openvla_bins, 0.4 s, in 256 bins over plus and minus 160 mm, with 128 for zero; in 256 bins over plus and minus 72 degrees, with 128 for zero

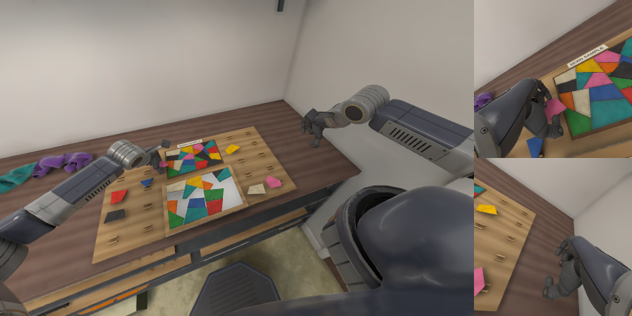R 260 -71 591, -1 65 76, -14 -75 65, 32, tips 15 14 109, 16 79 109, 6 44 74, -10 40 66, -22 39 60. L -325 33 684, 12 61 78, 43 68 -59, 22, tips 17 -20 106, 17 -72 108, 6 -44 72, -10 -40 64, -21 -39 58. Base. Camera 1414, 0 -65 -76

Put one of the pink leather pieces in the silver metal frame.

128 128 128 128 128 128 86 128 128 128 128 128 128 128 128 128 128 128 128 128 128 128 128 126 126 128 128 128 55 128 128 128 128 128 128 128 128 128 128 128 128 128 128 128 128 128 128
